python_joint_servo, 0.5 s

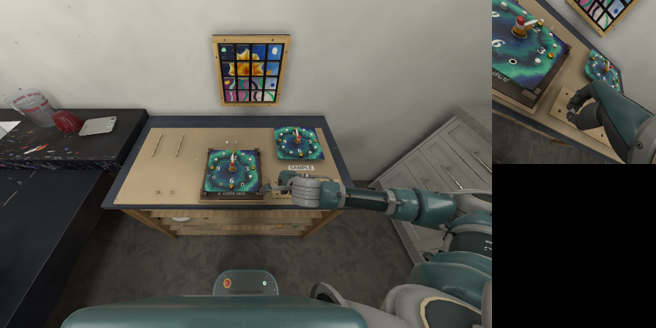R joints 58 60 -93 130 20 -71 86, 426 -148 865, 0 0 -100, 100 -2 0, 3, tips 16 38 124, 24 54 125, 6 57 125, -10 41 57, -21 40 52. Torso joints 742. Base. Head 0 54. Camera 125 -5 1454, 59 0 -81, 0 -100 0
arm.servo_j([1.016, 1.052, -1.631, 2.264, 0.342, -1.234, 1.501])
arm.gripper.move(0.003)
arm.move_thumb(0.016, 0.038, 0.124)
arm.move_index(0.024, 0.054, 0.125)
arm.move_middle(0.006, 0.057, 0.125)
arm.move_ring(-0.010, 0.041, 0.057)
arm.move_little(-0.021, 0.040, 0.052)
torso.move(0.742)
base.move(0.000, 0.000, 0.000)
head.move(-0.001, 0.941)

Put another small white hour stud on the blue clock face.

arm.servo_j([1.066, 0.623, -1.555, 2.147, 0.438, -1.648, 1.685])
arm.gripper.move(0.000)
arm.move_thumb(0.017, 0.053, 0.119)
arm.move_index(0.022, 0.047, 0.123)
arm.move_middle(0.006, 0.048, 0.121)
arm.move_ring(-0.010, 0.043, 0.056)
arm.move_little(-0.022, 0.042, 0.051)
